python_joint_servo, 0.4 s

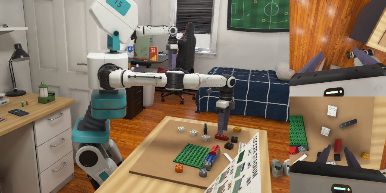R joints 93 26 -102 50 -81 84 65, 620 -259 61, 0 0 -100, 66 75 0, 57. L joints -34 132 37 79 124 -92 15, 478 402 267, 0 0 -100, 0 -100 0, 128. Torso joints 310. Base. Camera 87 -1510 610, 10 96 -28, 99 -10 1
right.servo_j([1.630, 0.452, -1.775, 0.869, -1.411, 1.469, 1.129])
right.gripper.move(0.057)
left.servo_j([-0.590, 2.307, 0.645, 1.383, 2.167, -1.602, 0.262])
left.gripper.move(0.128)
torso.move(0.310)
base.move(0.000, 0.000, 0.000)

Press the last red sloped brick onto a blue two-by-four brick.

right.servo_j([1.582, 0.439, -1.781, 0.847, -1.423, 1.423, 1.104])
right.gripper.move(0.048)
